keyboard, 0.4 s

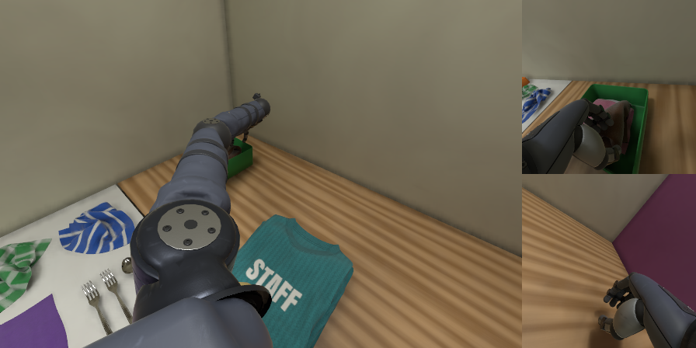R 474 529 -204, 24 97 8, 91 -26 32, 22, tips 15 28 124, 21 66 125, 4 66 125, -12 66 121, -28 68 110. L -104 467 818, 1 94 33, 100 0 -4, 36, tips 15 -21 124, 21 -72 125, 4 -72 125, -12 -73 122, -27 -75 109. Base. Head 63 39. Camera 601, 0 63 78, 100 0 0

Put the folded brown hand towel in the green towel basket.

L> d2 f2 q1
